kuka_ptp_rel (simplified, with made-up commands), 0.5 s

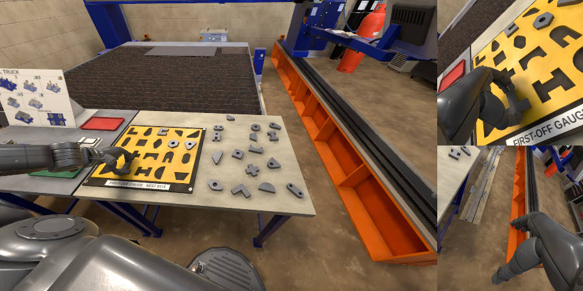R joints 45 114 -37 132 90 -52 33, 331 -399 1063, 0 0 -100, 100 0 0, 96, tips 15 -12 123, 21 106 124, 4 106 125, -13 107 122, -28 104 102. L joints 35 117 -75 122 40 -18 69, 277 527 889, 1 0 -100, -96 -27 -1, 47, tips 15 -15 124, 24 -77 125, 6 -77 126, -10 -43 56, -22 -42 51. Torso joints 300. Base. Head 20 45. Camera 82 29 1391, 64 24 -73, 34 -94 -1

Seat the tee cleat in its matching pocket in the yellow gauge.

R: PTP_REL {A1 -0.08, A2 -0.05, A3 -0.16, A4 0.02, A5 -0.20, A6 0.13, A7 0.09}
L: PTP_REL {A1 8.85, A2 -1.03, A3 -5.46, A4 -0.07, A5 6.44, A6 -2.99, A7 -9.11}
L: GRIP(32.6)
SET_torso({t1 0.9})
